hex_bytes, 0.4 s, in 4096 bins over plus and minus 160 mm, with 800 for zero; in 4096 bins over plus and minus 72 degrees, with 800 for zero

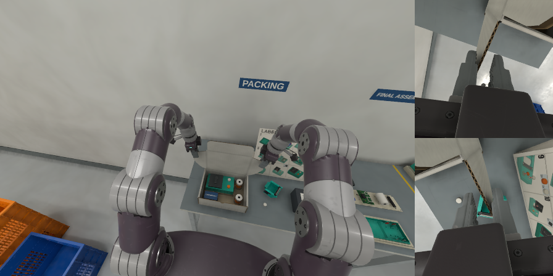R 280 638 454, -14 99 6, 35 -1 94, 23. L -62 637 517, 16 99 1, -2 2 -100, 20. Base. Camera 868, 0 71 71, 100 0 0

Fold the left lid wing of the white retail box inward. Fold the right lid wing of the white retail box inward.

86C69481475D897B25DA48539608138AA8944CDE40800800800
